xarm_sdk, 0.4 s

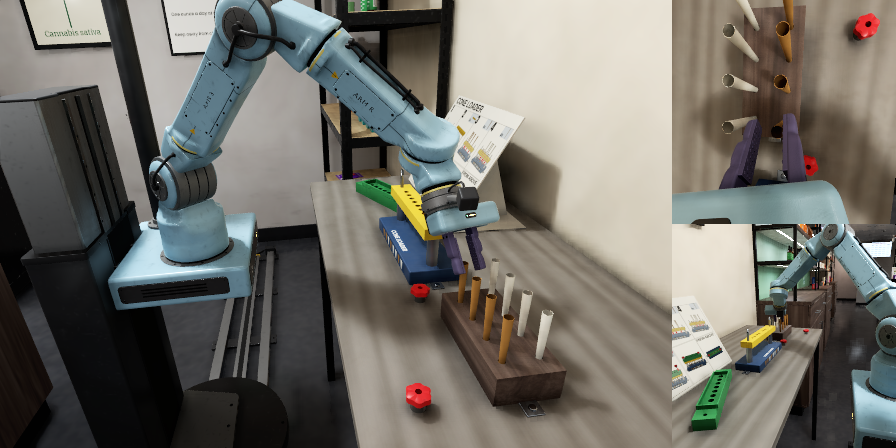R 537 -383 113, 12 -55 -83, -98 -22 0, 25. Base. Camera 295 -897 428, 10 91 -40, 99 -12 -4
arm.set_servo_cartesian([536.8, -383.3, 112.7, 179.9, -34.4, -77.4])
arm.set_gripper_position(294)
base.move(0.0, 0.0, 0.0)

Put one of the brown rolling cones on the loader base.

arm.set_servo_cartesian([537.0, -383.4, 112.9, 179.9, -34.4, -77.4])
arm.set_gripper_position(117)
base.move(0.0, 0.2, 0.0)
